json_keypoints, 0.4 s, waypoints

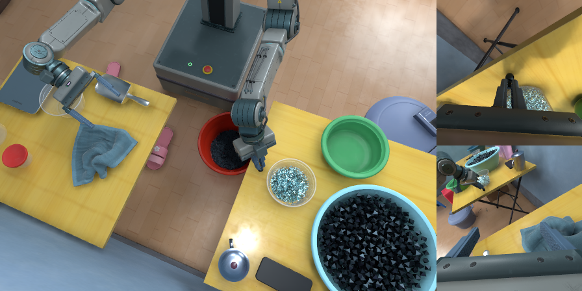R 667 -59 147, 20 85 -48, 90 -35 -25, 110. L 634 420 38, 31 35 -88, -74 67 1, 7. Camera 883 411 919, -28 -14 -95, -36 93 -3
{"right": {"points": [642.9, -161.7, 204.1, 608.7, -36.1, 163.1, 725.7, -82.2, 130.2]}, "left": {"points": [596.5, 377.1, 143.3, 623.9, 428.6, 37.6, 643.9, 410.7, 37.5]}}

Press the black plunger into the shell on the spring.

{"right": {"points": [643.0, -161.7, 204.0, 608.7, -36.1, 163.1, 725.7, -82.2, 130.2]}, "left": {"points": [596.5, 377.9, 136.8, 624.5, 428.9, 31.1, 643.2, 412.1, 30.9]}}
